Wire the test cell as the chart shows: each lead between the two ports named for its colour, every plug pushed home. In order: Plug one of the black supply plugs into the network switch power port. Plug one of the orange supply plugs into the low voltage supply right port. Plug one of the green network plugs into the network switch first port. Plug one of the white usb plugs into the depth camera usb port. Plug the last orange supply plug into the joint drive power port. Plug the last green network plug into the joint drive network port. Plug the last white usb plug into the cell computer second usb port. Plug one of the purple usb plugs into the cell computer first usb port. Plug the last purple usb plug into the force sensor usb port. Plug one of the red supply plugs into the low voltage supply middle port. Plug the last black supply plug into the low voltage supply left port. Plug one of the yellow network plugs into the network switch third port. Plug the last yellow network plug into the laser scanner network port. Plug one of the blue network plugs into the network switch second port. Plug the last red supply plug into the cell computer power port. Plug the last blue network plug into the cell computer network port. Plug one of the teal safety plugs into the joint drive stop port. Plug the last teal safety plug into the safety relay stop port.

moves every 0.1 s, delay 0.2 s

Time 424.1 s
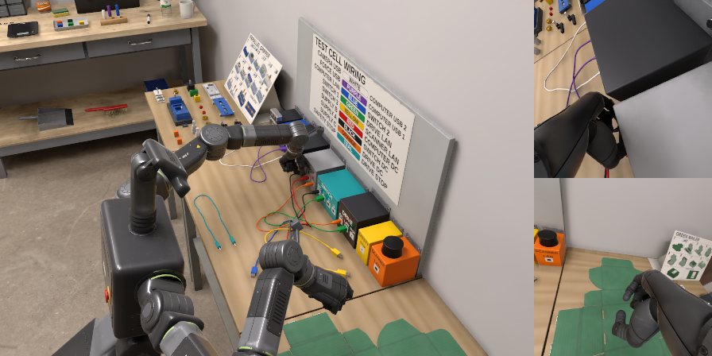C536 R537730453504597526599500484008t518530607i518564608m507543574r490541566l478539560e486713375 L533783647525593475545466417000t518464605i519444606m507455563r490457556l478458551e457721610

L502499502t502495498i501505498
Lt500501500i501500500
Lt501501500i500499500
Lt501502500i500499499
Lt501503501i499498499
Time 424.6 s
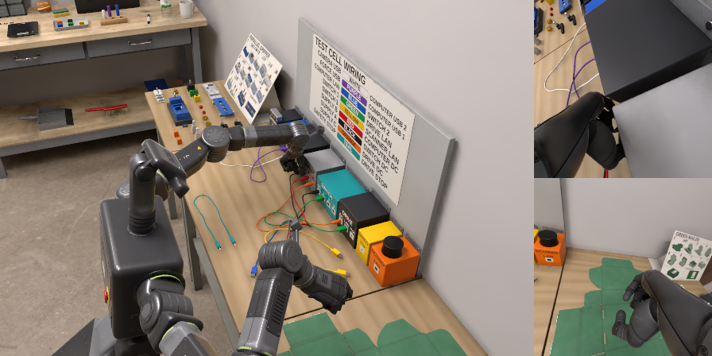C536 R537730453504597526599500484008t518530607i518564608m507543574r490541566l478539560e486713375 L533783647526593475545466418001t516466606i519443607m507455563r490457556l478458551e459722609

Lt501504500i500497499
Lt501504500i500497500
Lt500501500i499497501m500501503r500501502l500501501
Li499497501m500501507r500504504l501502505
Lm500501509r500501505l500501503
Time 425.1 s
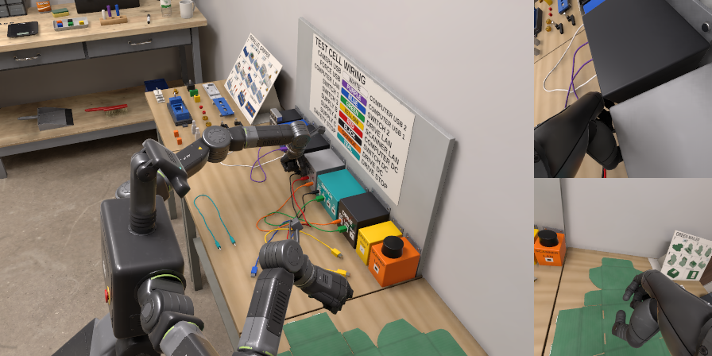C536 R537730453504597526599500484008t518530607i518564608m507543574r490541566l478539560e486713375 L534783648526593475545466417008t518471606i519439606m507455563r490457556l478458551e459722609

L497495499i500498501r500501503l501502504
L494491498m499500505r500499504l501502503
L488484495502500500500l501502503e485484510
L482481493505500501500r500499503l500500502e478477512
L472479488509499502500r500500502
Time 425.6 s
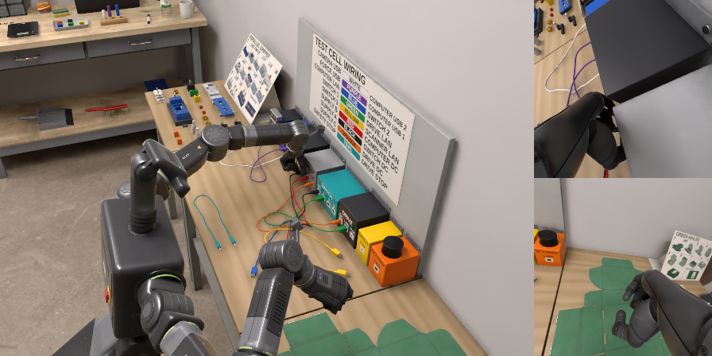C536 R537730453504597526599500484008t518530607i518564608m507543574r490541566l478539560e486713375 L532781647526594476545466417008t517470606i518436608m506457573r490459562l479461557e456719611

L463482484513499503500l500500501
L457483481517499504500r500501501l500500502e462484519
L456483481518499504500r500501501e465487514
L464485484516499504500r500501501
L473488488512500503500
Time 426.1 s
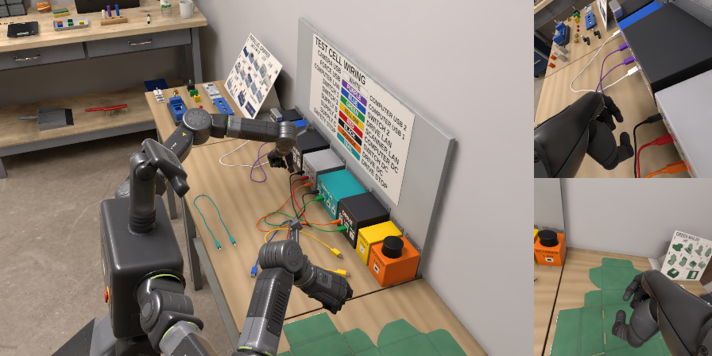C536 R537730453504597526599500484008t518530607i518564608m507543574r490541566l478539560e486713375 L516772641522598496547486413008t517470606i518436608m506457574r490459565l479461559e438709619

L484494493506500502500
L493497497502500501500
hold
hold
hold
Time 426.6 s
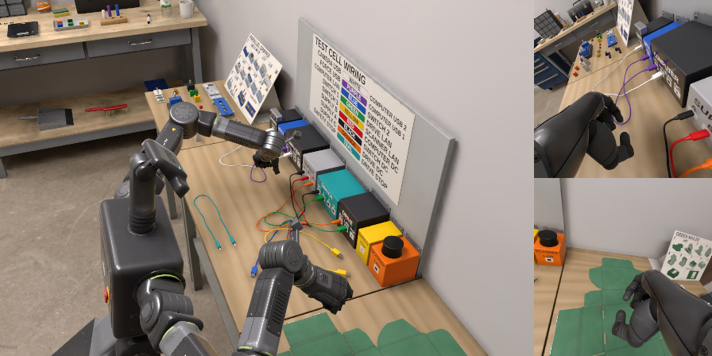C536 R537730453504597526599500484008t518530607i518564608m507543574r490541566l478539560e486713375 L507769637519598510548500412008t517470606i518436608m506457574r490460566l479461560e434706620

L499499500
hold
Lt501503503i499497505
Lt501513513i497485514
Lt501524518i497470517
Lt498534513i498466510
Lt499528505i500478502
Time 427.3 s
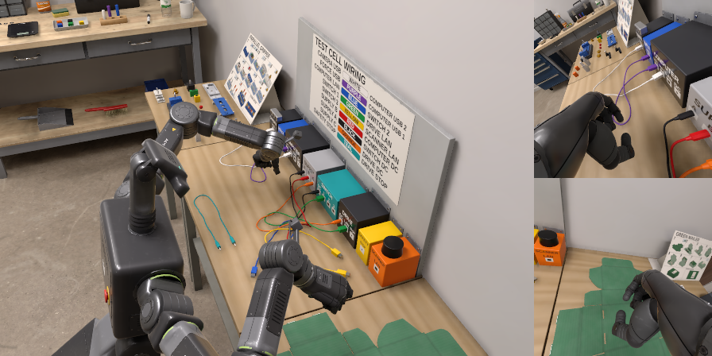C536 R537730453504597526599500484008t518530607i518564608m507543574r490541566l478539560e486713375 L507769637519598510548500412021t518477615i516426619m506457574r490460566l479461560e434706620

Lt498517499i501489498
Lt498508498
hold
hold
hold
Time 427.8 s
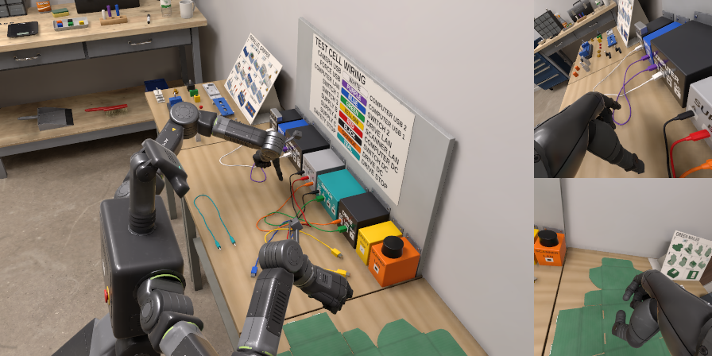C536 R537730453504597526599500484008t518530607i518564608m507543574r490541566l478539560e486713375 L507769637519598510548500412070t516511623i515395624m506457574r490460566l479461560e434706620

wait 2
L502499495500502500500t500491502i500503501
L505499489501505499500t500486502i500509502
L509500480501509498500t500484501i500512501
L512501474501512498500t500488500i500511500
L514501471501514498500t500490500
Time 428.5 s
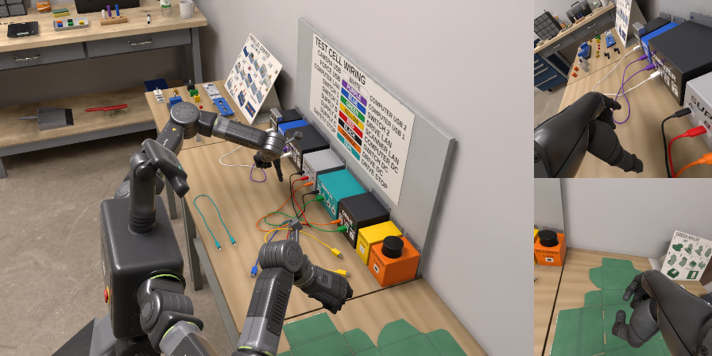C536 R537730453504597526599500484008t518530607i518564608m507543574r490541566l478539560e486713375 L509769635520598510544500410057t515502625i515402626m506457574r490460566l479461560e434706620

L515500470501514497500t500489500i500507499e506496496
L515500471500514497500t500487500i500511500e507495495
L514500471500514497500t500490500i500512500
L514501471500514497500t500491500i500512500
L515500471500514497500t500492500i500512500
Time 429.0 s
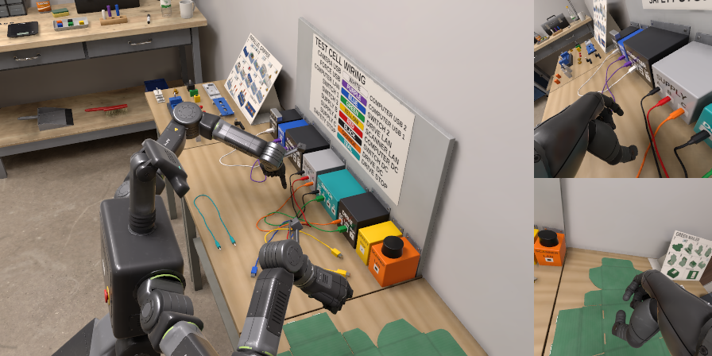C536 R537730453504597526599500484008t518530607i518564608m507543574r490541566l478539560e486713375 L516769621525597506522500402031t515484625i515418625m506457574r490460566l479461560e438705618

L515500471500515497500t500499499i500503499
L515500471500515497500t501485496i501516496m500500498r500500498l500499498e508498495
L515500471500514497500t500497500i499504500m500500501r500500501l501500500e509497494
L514500471500514497500i499501501m500500501r500500501e510499494
L515500471500514497500t500500501i500500501r500500501e509500495
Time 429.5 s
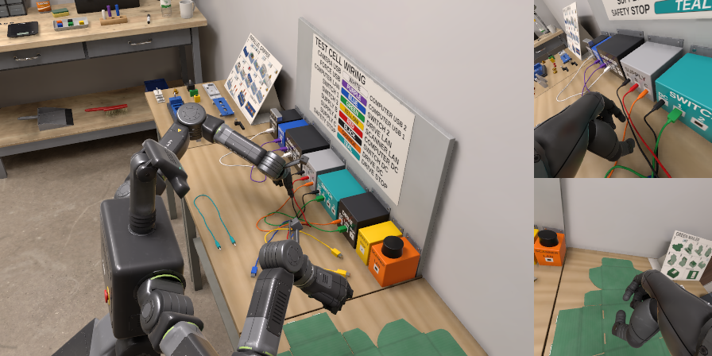C536 R537730453504597526599500484008t518530607i518564608m507543574r490541566l478539560e486713375 L524770606531595499498500400010t515471623i516435624m506457573r490460565l478461559e442704616

L515500472499514497500t502482494i503518494m500499498r500499498l500500498e510500494
L514501471499514497500t500501500i500501500m500499500r499500500l499500500
L515500471499515497500m500500501r500500501
L514501471499515497500i498489503l500500501
L515500472499514497500
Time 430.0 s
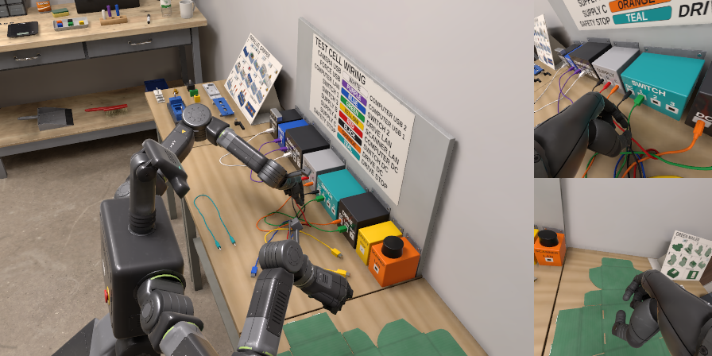C536 R537730453504597526599500484008t518530607i518564608m507543574r490541566l478539560e486713375 L532770591534594491474500403002t516465622i516441623m506456573r490460565l478461559e447705613

L515501472499514497500e510502494
L515500472498514498500e511500492
L515500472498514498500
L515500472498514497500
L515501472498514497500
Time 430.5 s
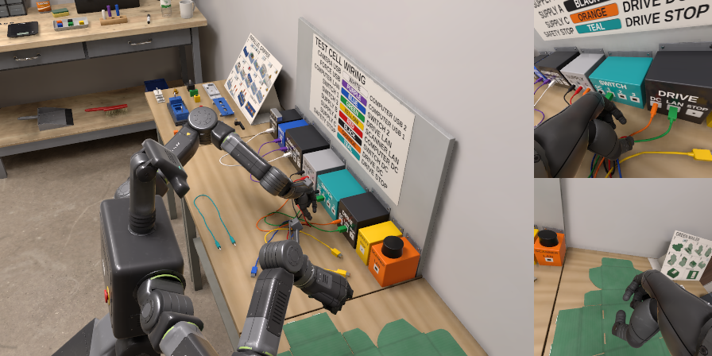C536 R537730453504597526599500484008t518530607i518564608m507543574r490541566l478539560e486713375 L540771577534592481451500413013t515473624i515433625m506457575r490460566l479461560e452706610

L515501472498514497500
L515500472498515497500e512503491
L514500474498514498500
L511499478499511498500
L508499485499507498500
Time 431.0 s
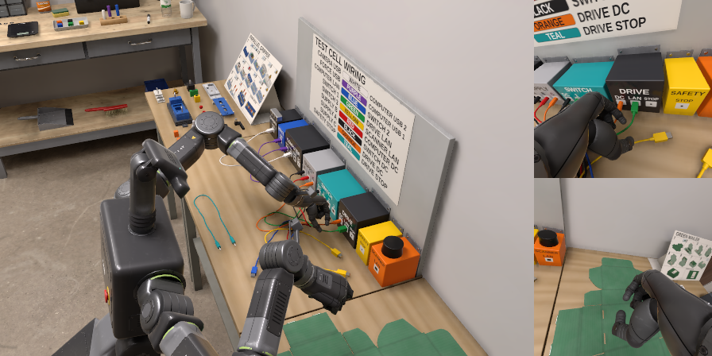C536 R537730453504597526599500484008t518530607i518564608m507543574r490541566l478539560e486713375 L549772562532590470432500427013t515473624i515433625m506457575r490460566l479461560e457708606

L503499492499504499500
hold
L499498501
hold
hold
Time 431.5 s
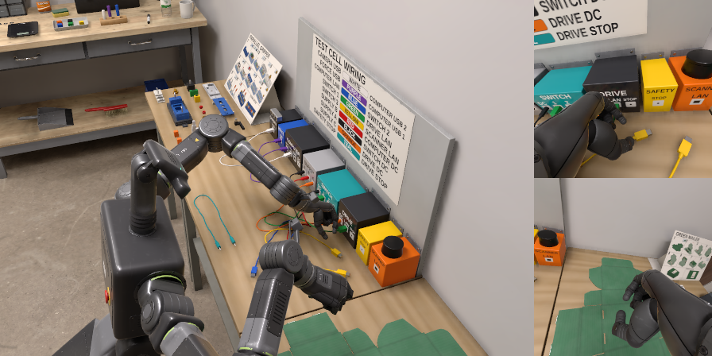C536 R537730453504597526599500484008t518530607i518564608m507543574r490541566l478539560e486713375 L552772556530589466425500434013t515473624i515433625m506457575r490460566l479461560e459709605

L501504499500501500500
L503510497
L506517494500502500500
L507522493500503500500e511510492
L506522493e511511492
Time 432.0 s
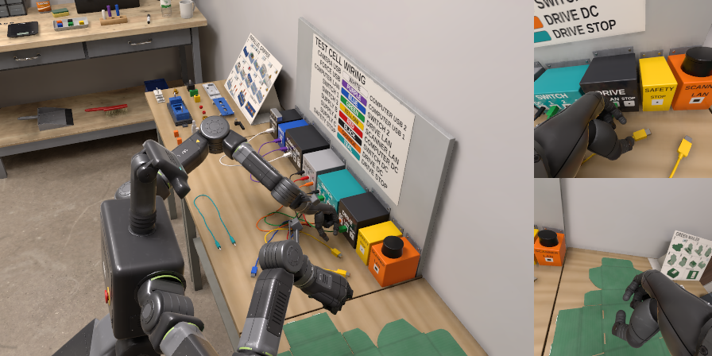C536 R537730453504597526599500484008t518530607i518564608m507543574r490541566l478539560e486713375 L553776555529589466424500435013t515473624i515433625m506457575r490460566l479461560e461712604

L505519495500502500500
L502516497
L501512498
L500509499
L500507499
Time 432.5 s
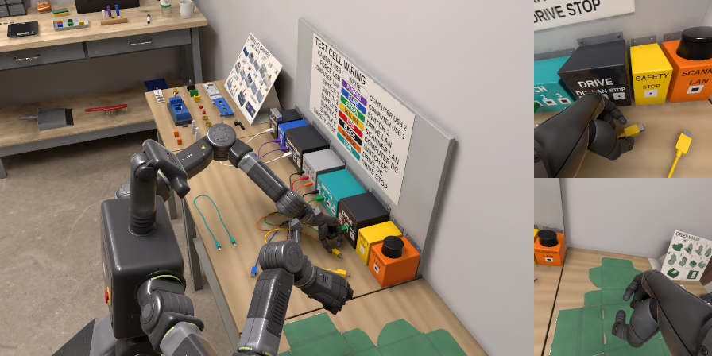C536 R537730453504597526599500484008t518530607i518564608m507543574r490541566l478539560e486713375 L556785553528589465422500437013t515473624i515433625m506457575r490460567l479461560e465717602

Lr499500499
hold
hold
Lt500495500i500504500
hold
Li500504500r501500500
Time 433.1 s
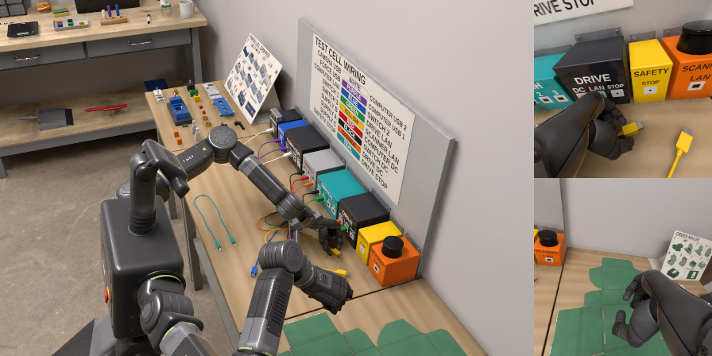C536 R537730453504597526599500484008t518530607i518564608m507543574r490541566l478539560e486713375 L556787552528589465422500437012t515473624i515434625m506457575r489460566l478461560e465718601

Lt500496500i500504500
Lt499496500i500504500
Lt499496500i500504500
Lt499499500i500501500
Lt501483494i503516494m500500498r500500499l500500499
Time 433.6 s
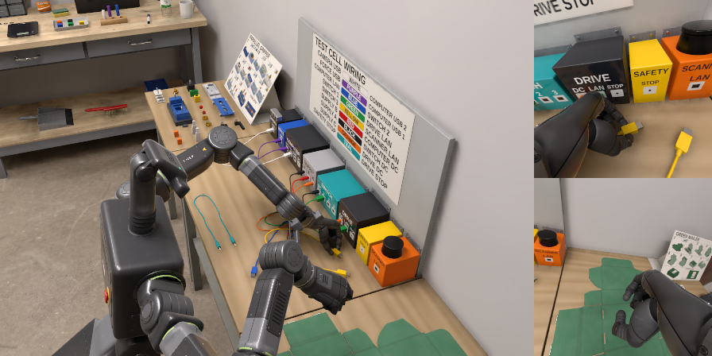C536 R537730453504597526599500484008t518530607i518564608m507543574r490541566l478539560e486713375 L556786552528589465422500437005t515468625i515439626m506457575r490460566l479461560e465718601

Lt503468486i506530485m500500497r500500497l501500497
Lt505459478i508539477m500500497
L499499501m500500497r500500497l501499497
L499498501m500500497r500500497l501500497
L499494501m500500497l500500498
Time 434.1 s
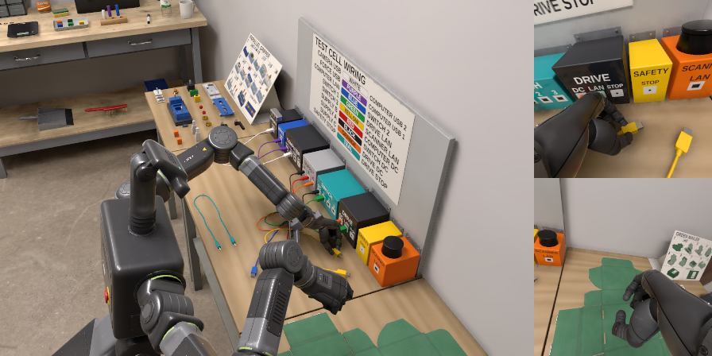C536 R537730453504597526599500484008t518530607i518564608m507543574r490541566l478539560e486713375 L556787552528589465422500437001t516465624i516441625m506456571r491460563l479461557e465718601

L498488500t504467484i506533483m500500497r500500497l500500498
L496481499t503475490i505526489m500500497r499500497l500500498
L495474499t502481493i503520492m500500497l500499498e495482500
L494474499m500500497r500499498l500499498e495483500
L495477499i504520492m500500497
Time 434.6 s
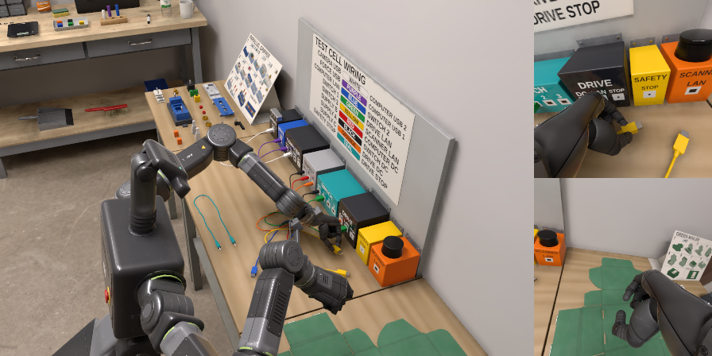C536 R537730453504597526599500484008t518530607i518564608m507543574r490541566l478539560e486713375 L555781552528589465422500437002t515465624i516440625m506456567r490460558l479460553e464714602

L496487500
L498493500m500499498r499499499l500499499
hold
hold
Lr500498499
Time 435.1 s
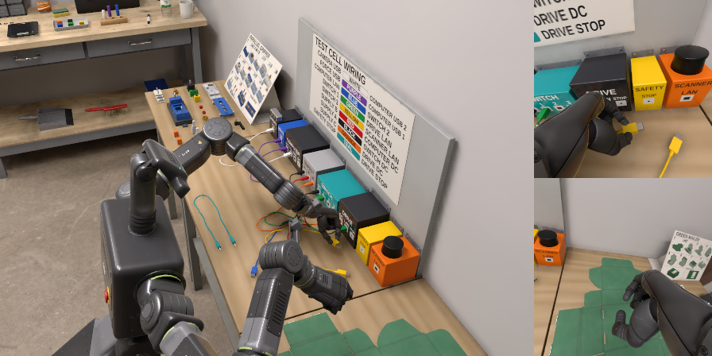C536 R537730453504597526599500484008t518530607i518564608m507543574r490541566l478539560e486713375 L554775552528589465422500437002t515465624i518440626m506455563r490459557l478459551e462711602

hold
L497497501500498500500
L492495503500495500500
L485491505500490500500t504481493
L479489507501485500500
L478489509501482500500t505479492i501522491e497488498
